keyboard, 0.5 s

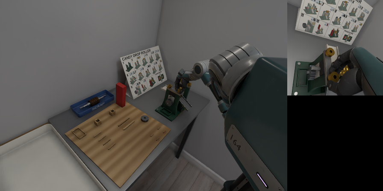R 263 501 748, -1 100 0, -32 0 95, 17, tips 14 29 124, 24 59 125, 7 63 125, -10 43 56, -22 42 51. Base. Camera 703, 6 60 80, 99 -11 0

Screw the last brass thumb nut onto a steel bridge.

> r3 w1 e4 x15
